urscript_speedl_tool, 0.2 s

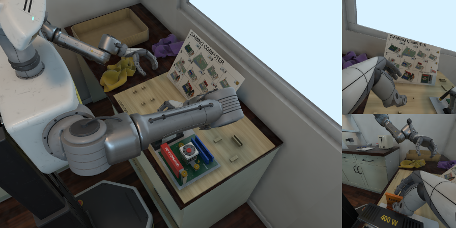R -39 1025 744, -50 82 -28, -54 -4 84, 21, tips 16 32 134, 26 69 135, 7 69 135, -11 44 71. L -104 948 1004, 51 64 -57, -74 0 -67, 54, tips 13 -16 134, 25 -86 135, 7 -86 135, -11 -87 132. Base. Camera 1133, 0 79 61, 100 0 0

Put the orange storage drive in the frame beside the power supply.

speedl(in_tool([0.032, -0.001, -0.046, 0.00, 0.00, 0.00]), a=5) # right
rq_move(204) # right
set_thumb([0.000, 0.000, 0.000]) # right
set_index([0.000, 0.000, 0.000]) # right
set_middle([0.000, 0.000, 0.000]) # right
set_ring([0.000, 0.000, 0.000]) # right
speedl(in_tool([0.000, 0.000, 0.000, 0.00, 0.00, 0.00]), a=5) # left
rq_move(122) # left
set_thumb([0.000, 0.000, 0.000]) # left
set_index([0.000, 0.000, 0.000]) # left
set_middle([0.000, 0.000, 0.000]) # left
set_ring([0.000, 0.000, 0.000]) # left
set_base([0.000, 0.000, 0.00])
